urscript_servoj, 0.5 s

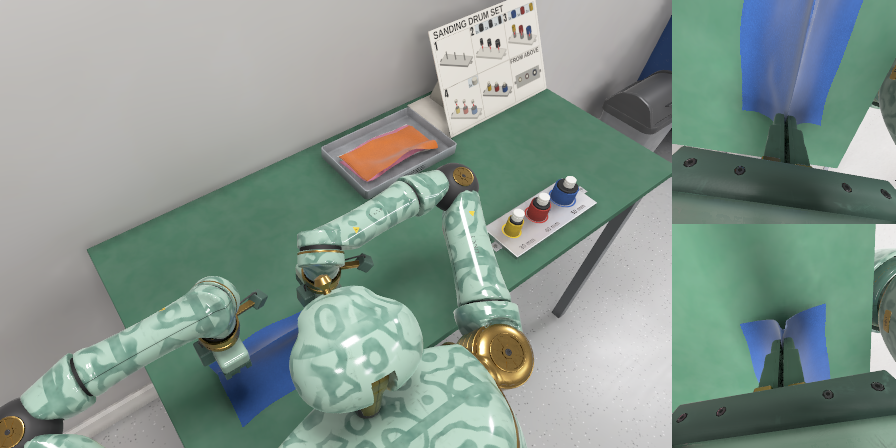R joints 129 31 -89 125 -105 109 -31, 419 -90 82, 0 0 -100, -100 1 0, 2. L joints 124 35 -83 126 148 -117 41, 421 107 83, 0 0 -100, -100 1 0, 2. Torso joints 132. Base. Camera -17 180 958, 53 -37 -76, -56 -83 0
servoj([2.2595, 0.5490, -1.5504, 2.1734, -1.8333, 1.9025, -0.5483]) # right
rq_move(250) # right
servoj([2.1664, 0.6025, -1.4489, 2.1915, 2.5747, -2.0379, 0.7196]) # left
rq_move(250) # left
set_torso([0.132])
set_base([0.000, 0.000, 0.0000])

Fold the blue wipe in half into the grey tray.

servoj([2.3906, 0.5324, -1.5620, 2.0117, -1.8455, 1.9634, -0.7386]) # right
servoj([2.2711, 0.5670, -1.4232, 2.0255, 2.6347, -2.1447, 0.6852]) # left
rq_move(252) # left
set_torso([0.131])
set_base([0.000, 0.000, 0.0001])
